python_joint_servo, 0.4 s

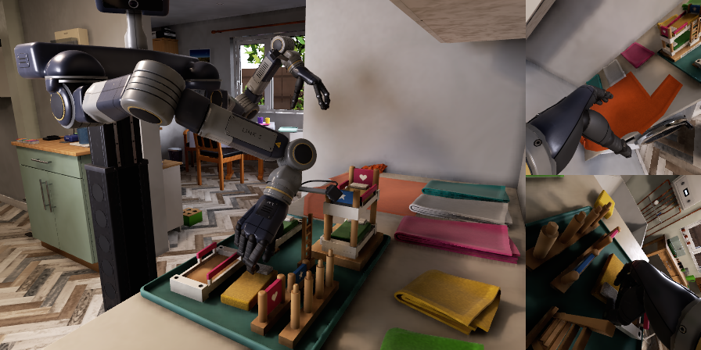R joints 3 93 -123 53 92 -98 127, 546 -158 30, -21 -2 -98, 10 -100 0, 16, tips 17 25 106, 17 68 108, 6 43 74, -10 40 66, -21 39 60. L joints 96 85 -41 101 91 -102 3, 350 454 311, 0 0 -100, -100 0 0, 96, tips 15 12 123, 21 -106 124, 4 -106 125, -13 -107 122, -28 -104 102. Torso joints 617. Base. Camera 888 -669 374, -53 81 -25, 84 54 -1
right.servo_j([0.058, 1.626, -2.149, 0.925, 1.607, -1.717, 2.218])
right.gripper.move(0.016)
right.move_thumb(0.017, 0.025, 0.106)
right.move_index(0.017, 0.068, 0.108)
right.move_middle(0.006, 0.043, 0.074)
right.move_ring(-0.010, 0.040, 0.066)
right.move_little(-0.021, 0.039, 0.060)
left.servo_j([1.671, 1.479, -0.721, 1.764, 1.596, -1.777, 0.059])
left.gripper.move(0.096)
left.move_thumb(0.015, 0.012, 0.123)
left.move_index(0.021, -0.106, 0.124)
left.move_middle(0.004, -0.106, 0.125)
left.move_ring(-0.013, -0.107, 0.122)
left.move_little(-0.028, -0.104, 0.102)
torso.move(0.617)
base.move(0.000, 0.000, 0.000)

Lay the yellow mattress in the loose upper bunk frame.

right.servo_j([0.043, 1.620, -2.185, 0.915, 1.625, -1.688, 2.216])
right.gripper.move(0.009)
right.move_thumb(0.018, 0.028, 0.106)
right.move_index(0.018, 0.061, 0.108)
left.servo_j([1.669, 1.483, -0.720, 1.760, 1.598, -1.778, 0.060])
torso.move(0.616)
